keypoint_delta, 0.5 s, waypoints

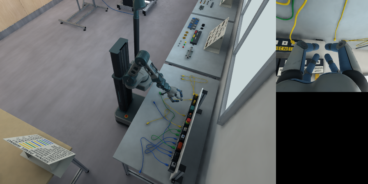R 372 1265 855, 71 69 -14, 61 -51 60, 32, tips 0 -26 158, 26 0 157, 0 25 157, -25 0 157. Base. Camera 1385, -1 81 59, 100 1 0

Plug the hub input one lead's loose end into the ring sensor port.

R632522543490513529479523533t500500500i500500500m500500500r500500500 B500500500
